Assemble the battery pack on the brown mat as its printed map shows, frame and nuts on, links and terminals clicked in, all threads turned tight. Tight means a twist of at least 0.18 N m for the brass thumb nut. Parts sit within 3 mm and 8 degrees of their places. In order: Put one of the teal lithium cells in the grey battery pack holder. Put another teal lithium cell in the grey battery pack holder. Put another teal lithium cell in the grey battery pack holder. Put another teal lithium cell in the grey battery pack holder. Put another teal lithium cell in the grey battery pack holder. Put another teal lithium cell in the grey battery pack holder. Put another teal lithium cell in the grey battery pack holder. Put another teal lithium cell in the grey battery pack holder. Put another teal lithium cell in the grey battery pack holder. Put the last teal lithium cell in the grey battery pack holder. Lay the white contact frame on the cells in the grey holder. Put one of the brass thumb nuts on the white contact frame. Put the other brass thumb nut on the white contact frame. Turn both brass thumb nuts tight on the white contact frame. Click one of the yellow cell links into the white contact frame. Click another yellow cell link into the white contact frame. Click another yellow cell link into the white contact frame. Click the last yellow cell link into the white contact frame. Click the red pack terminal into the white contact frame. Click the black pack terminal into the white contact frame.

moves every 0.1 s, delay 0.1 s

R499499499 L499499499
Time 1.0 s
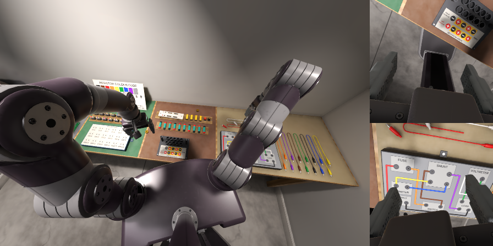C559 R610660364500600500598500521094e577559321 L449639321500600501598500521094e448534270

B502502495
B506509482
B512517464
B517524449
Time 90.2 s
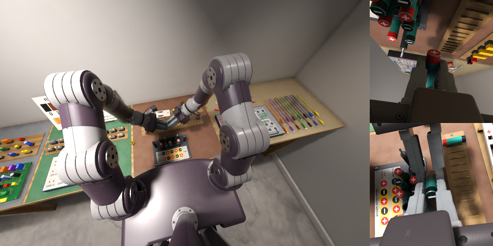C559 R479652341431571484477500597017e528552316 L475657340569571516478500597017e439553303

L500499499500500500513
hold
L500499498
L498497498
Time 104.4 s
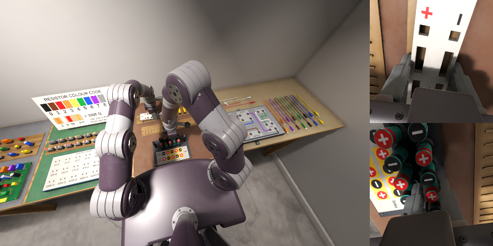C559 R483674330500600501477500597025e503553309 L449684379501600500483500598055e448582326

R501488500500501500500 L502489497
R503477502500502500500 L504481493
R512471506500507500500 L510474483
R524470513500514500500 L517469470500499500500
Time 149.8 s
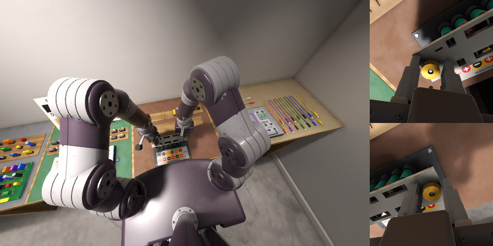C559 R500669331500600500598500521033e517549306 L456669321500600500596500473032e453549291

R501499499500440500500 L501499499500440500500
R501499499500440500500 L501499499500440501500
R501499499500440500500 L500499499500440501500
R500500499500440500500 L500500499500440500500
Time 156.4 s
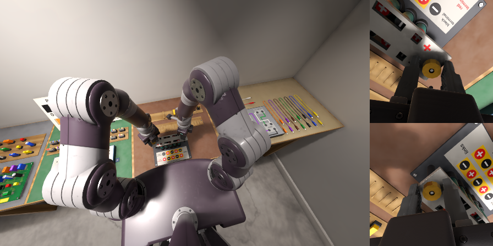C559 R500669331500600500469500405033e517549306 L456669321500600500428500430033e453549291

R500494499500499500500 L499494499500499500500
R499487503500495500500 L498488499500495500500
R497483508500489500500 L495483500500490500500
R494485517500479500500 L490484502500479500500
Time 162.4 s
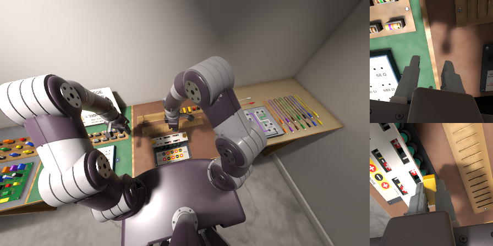C559 R487660333500600501490499600015e514547302 L417659332500600500599500488033e433548291

R504511467499486500500
R503512480499494500500
R502509491
R501505498
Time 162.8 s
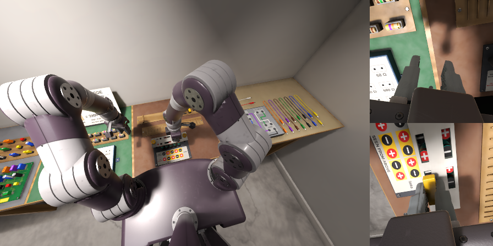C559 R488665324500600500478500598015e513547299 L417659332500600500599500488033e433548291

hold
hold
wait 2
R500500499
R501501498
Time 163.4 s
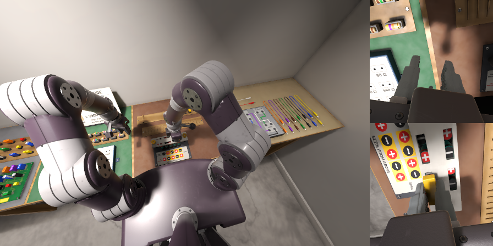C559 R488666324500600500478500598015e513548300 L417659332500600500599500488033e433548291

R501503498
R501504499
R500504499
R501503499
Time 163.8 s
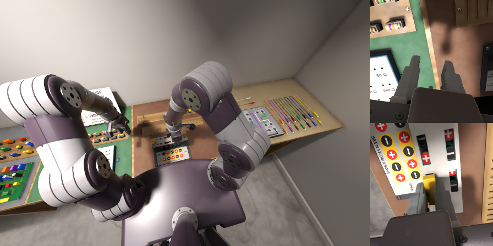C559 R488667324500600500478500598015e512549300 L417659332500600500599500488033e433548291

R501503499
R501503499
hold
hold
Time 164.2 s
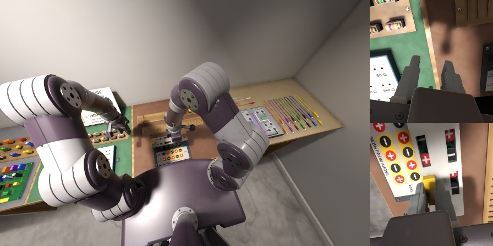C559 R489669323500600500478500598015e511549301 L417659332500600500599500488033e433548291

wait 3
R501500499
hold
hold
R501503499
R501505499
R501508499
R501510499
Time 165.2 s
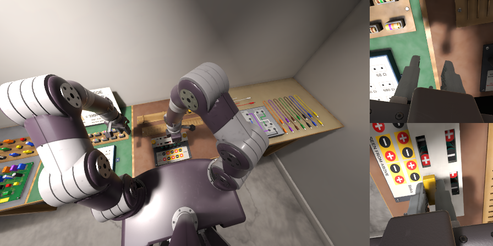C559 R488669324500600501478499598015e511550302 L417659332500600500599500488033e433548291

R501511499
hold
hold
R501504499
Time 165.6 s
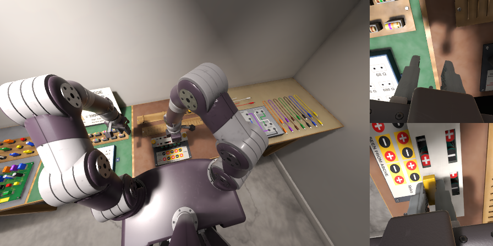C559 R488669324500600501478499598015e510550302 L417659332500600500599500488033e433548292

R501499499500500500500
R501498499
hold
hold
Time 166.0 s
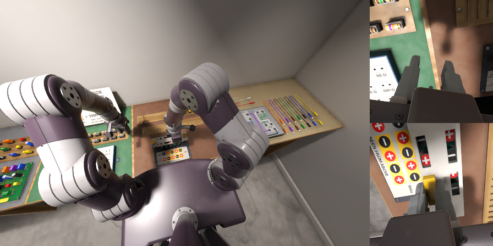C559 R489669323500600501478499598015e511549301 L417659332500600500599500488033e433548291

hold
R501499499500500500513
hold
R501500499
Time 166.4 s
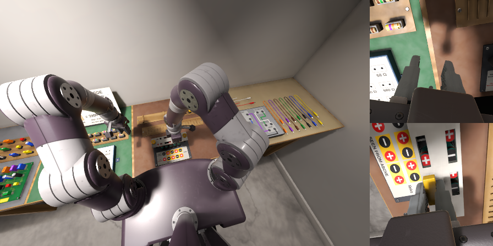C559 R489669323500600501478499598028e511549301 L417659332500600500599500488033e433548291

R501500499
R501498499
R501494500500501500500
R501488504500504500500
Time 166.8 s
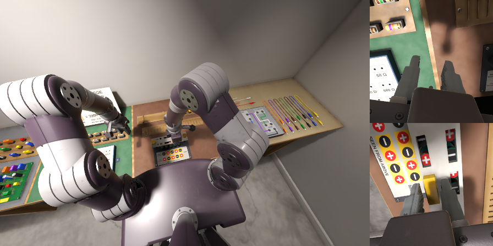C559 R489668323500600501479499598028e512549300 L417659332500600500599500488033e433548291

R501483511500509500500
R501484525500519500500
R502490537500528500500
R502496546500535500500
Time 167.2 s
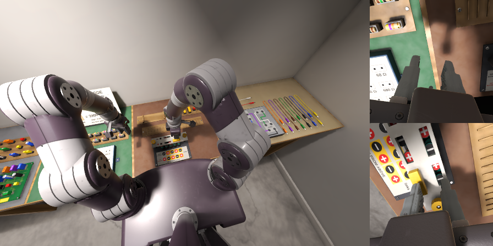C559 R489662333500600500503500600028e514548303 L417659332500600500599500488033e433548291

R502501550500539500500
R502506551501540500500
R502511551501540500500
R502514551501540500500
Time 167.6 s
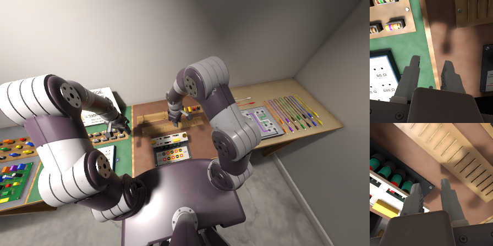C559 R490664354500600499556500583028e514555315 L417659332500600500599500488033e433548291

R502516551501539500500
R502517552501539500500
R502517550501537500500
R502518546501531500500
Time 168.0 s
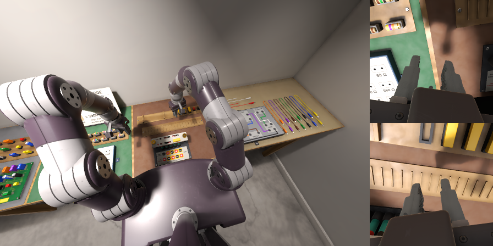C559 R490671375500600499591500541028e513568329 L417659332500600500599500488033e433548290

R502517539501521500500
R501514528502511500500
R501509518502505500500
R500504508
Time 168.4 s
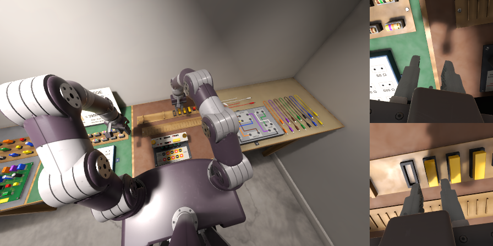C559 R491677388500600499598500522028e513578336 L417659331500600500599500488033e433548290

hold
hold
hold
hold
hold
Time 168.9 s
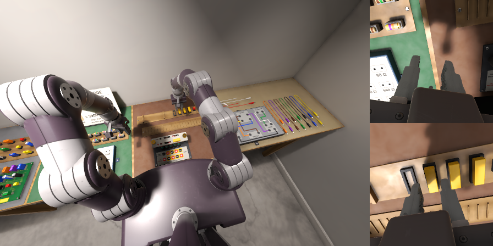C559 R491677388500600500598500522028e513579337 L417659332500600500599500488033e433548290

hold
R500499499
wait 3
R501501499
R501505499
R502509499
R502512499
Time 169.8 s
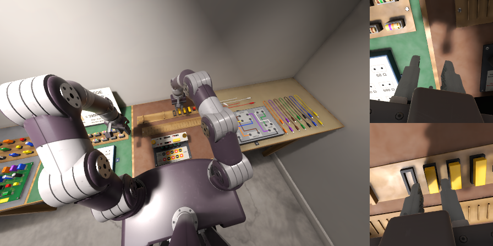C559 R491679389500600500598500522028e513580337 L417659332500600500599500488033e433548290

R501513499
R501512499
R501508499
R501505499
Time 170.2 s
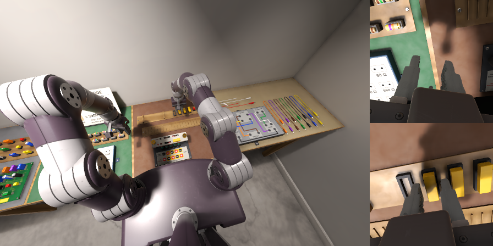C559 R491684388500600500598500522028e512583339 L417659332500600500599500488033e433548290

hold
hold
hold
R500499499500500500472
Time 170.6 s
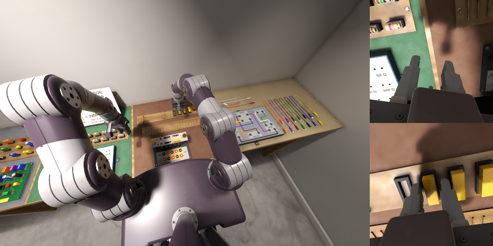C559 R491685388500600500598500522028e512584339 L417659332500600500599500488033e433548290

hold
hold
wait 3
R501496499
R501492498500499500500
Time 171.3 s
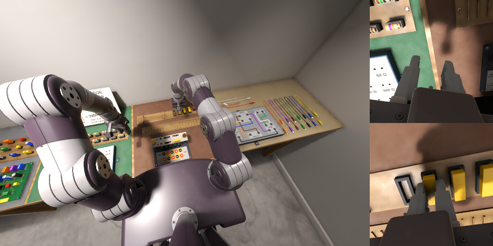C559 R491685388500600500598500522015e512584339 L417659332500600500599500488033e433548290

R500485491500493500500
R499480482500485500500
R499477471500475500500
R498477461499466500500
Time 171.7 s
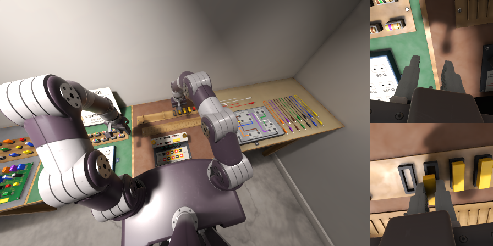C559 R491679384500600501593500536015e512575333 L417659331500600500599500488033e433548290

R497477456499462500500
R497477454499460500500
R498477453499459500500
R498477453499459500500
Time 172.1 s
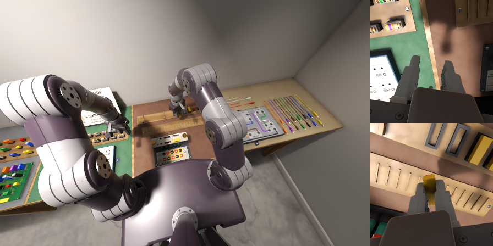C559 R489670366500600501562499579015e513561322 L417659332500600500599500488033e433548290

R497478453499459500500
R497481454499460500500
R497486453499461499500
R498492454499466499500
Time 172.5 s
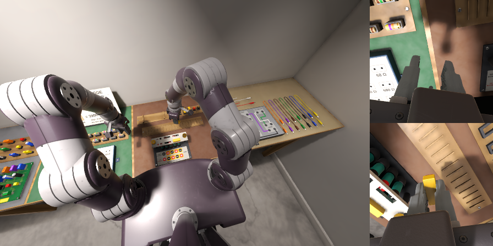C559 R488662348500600501509499600015e514551309 L417659332500600500599500488033e433548291

R498501459499476500500
R499509467499486500500
R499512480499493500500
R500510491
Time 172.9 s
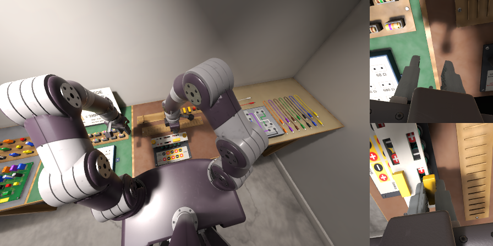C559 R487663333500600501478500598015e513549303 L417659332500600500599500488033e433548291

hold
R501501499
hold
hold
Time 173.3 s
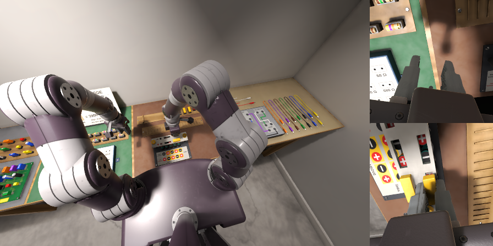C559 R487665332500600500477500597015e512550303 L417659332500600500599500488033e433548291

hold
R501500499
R501502499
R501503499
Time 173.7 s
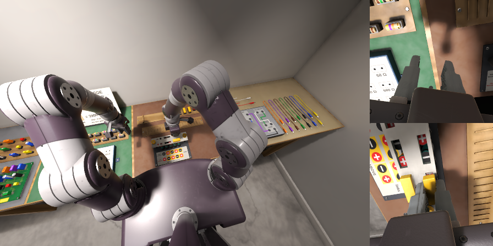C559 R487666332500600500477500597015e512550304 L417659332500600500599500488033e433548291

R501504499
R501504499
R501504499
R501503499
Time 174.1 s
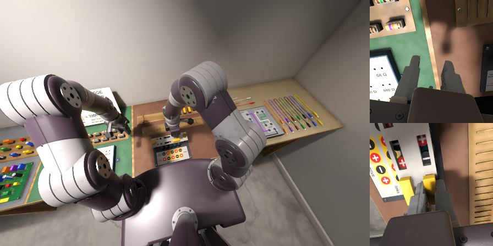C559 R487668332500600500478500597015e511551305 L417659332500600500599500488033e433548291

R500503499
hold
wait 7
R501502500
R501505500
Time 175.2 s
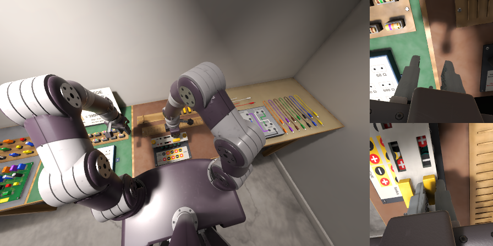C559 R486668332500600500477500597015e511552305 L417659332500600500599500488033e433548291

R501508499
R501510499
R501511499
hold
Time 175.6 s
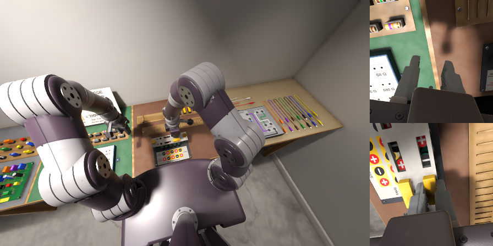C559 R486669332500600501477499597015e510552306 L417659332500600500599500488033e433548292

hold
R501504499
R501499499
R501498499500500500500
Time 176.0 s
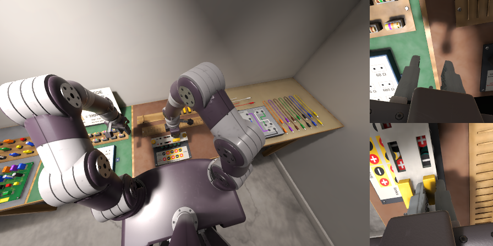C559 R487669332500600500478500597015e511552305 L417659332500600500599500488033e433548291

hold
hold
hold
R501498499500500500513
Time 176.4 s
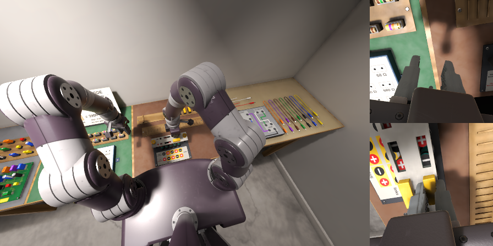C559 R487669332500600500477500597015e511552305 L417659332500600500599500488033e433548290

R501499499
R501500499
hold
R501498500
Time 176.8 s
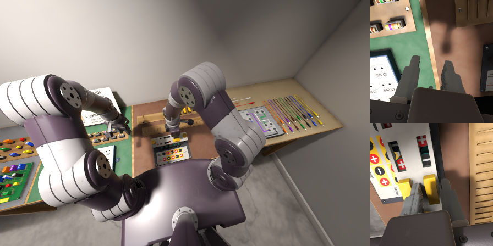C559 R487669332500600500478500597028e511552305 L417659332500600500599500488033e433548291

R501494500500501500500
R502488504500504500500
R503484510500509500500
R506486522500519500500
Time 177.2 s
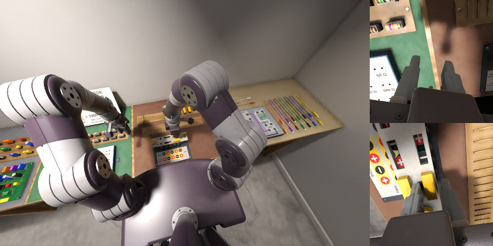C559 R487664334500600500484500599028e513550304 L417659332500600500599500488033e433548291

R508491533500529500500
R510498541500536500500
R511504544500539500500
R511509546500539500500
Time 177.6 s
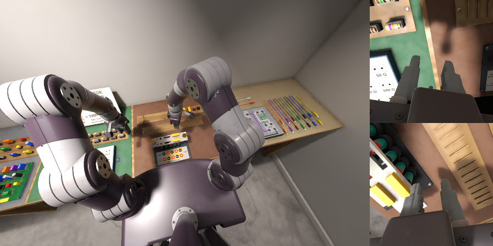C559 R491663350500600500530500595028e515553312 L417659332500600500599500488033e433548291

R511512546501540500500
R511514546501540500500
R512515545501540500500
R511515546501539500500
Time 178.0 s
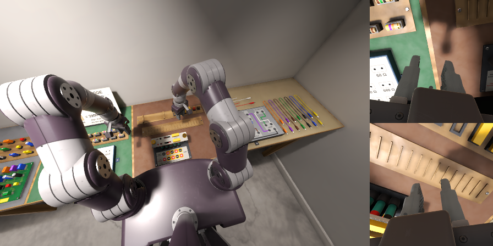C559 R495669369499600499577501564028e516562325 L417659332500600500599500488033e433548290

R511515545501537499500
R510515542501530499500
R509515537501522500500
R507513527501512500500
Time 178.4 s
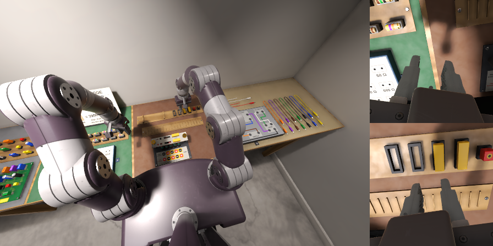C559 R499675386500600499597500526028e518574336 L417659332500600500599500488033e433548290

R504509516
R502504507
hold
hold
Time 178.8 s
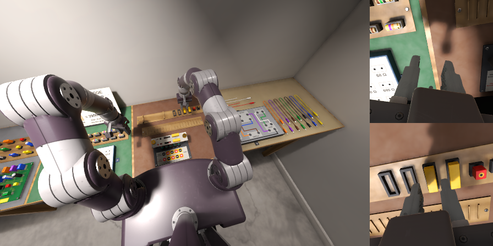C559 R500677391500600500598500522028e518578338 L417659331500600500599500488033e433548290

hold
R500502499
R500505499
R500510499
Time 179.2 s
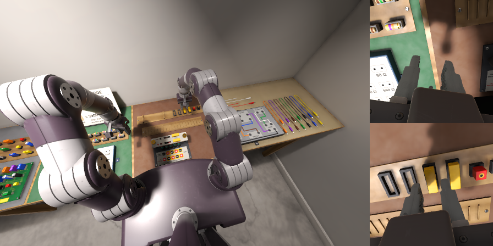C559 R500678391500600500598500522028e518579338 L417659332500600500599500488033e433548290

R500512499
R501513499
R501511499
R501508499
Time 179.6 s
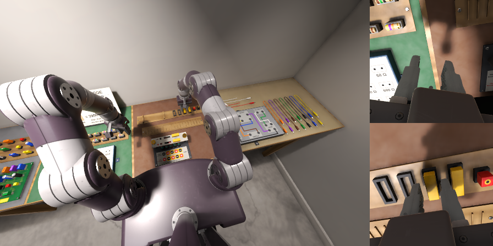C559 R500684391500600500598500522028e518582340 L417659332500600500599500488033e433548290

R500505499
hold
R500500499
hold
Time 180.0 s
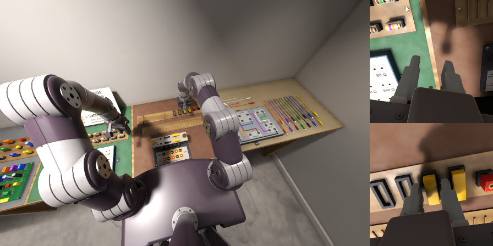C559 R500685391500600500598500522028e517583340 L417659332500600500599500488033e433548290

hold
R501499499500500500472
hold
R500499499
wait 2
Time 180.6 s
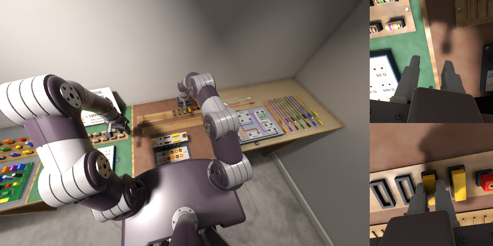C559 R500685390500600500597500522015e517583340 L417659332500600500599500488033e433548290

hold
R500496499
R500491497500498500500
R497484488500492500500
R492478477500485501500
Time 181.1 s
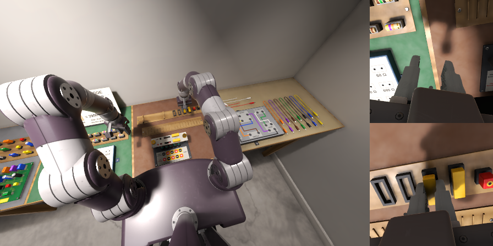C559 R499682389500600500596500527015e517580338 L417659331500600500599500488033e433548290

R487474462500475501500
R484473451500467500500
R483474445499462500500
R482474444499461500500
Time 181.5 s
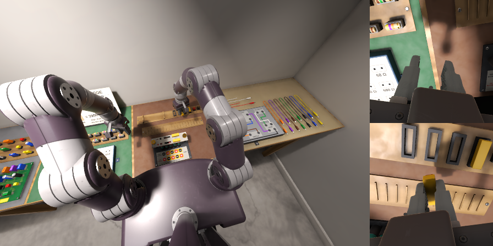C559 R493672371500600501576500565015e515565327 L417659332500600500599500488033e433548290

R482475443499461500500
R482475442499460499500
R482480442498460499500
R481484441498460500500
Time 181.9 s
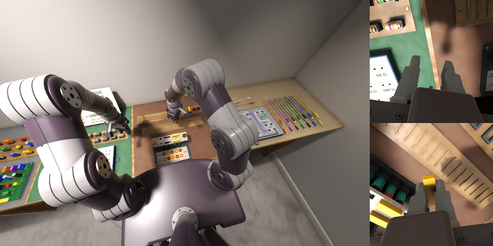C559 R485662348500600501530499595015e512553310 L417659332500600500599500488033e433548291

R481492441499462500500
R482498443499465500500
R485505452499475500500
R489510464499485501500
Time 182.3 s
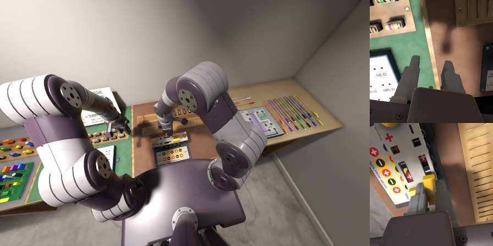C559 R478661326500600501484499599015e509548299 L417659332500600500599500488033e433548291

R494512478499493501500
R498510490
R500505497
hold
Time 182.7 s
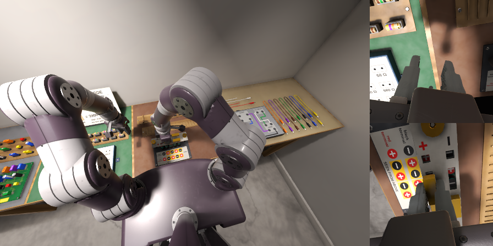C559 R476665321499600500477500597015e507550297 L417659332500600500599500488033e433548291

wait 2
R501500499
R501501499
R501502499
R501503499
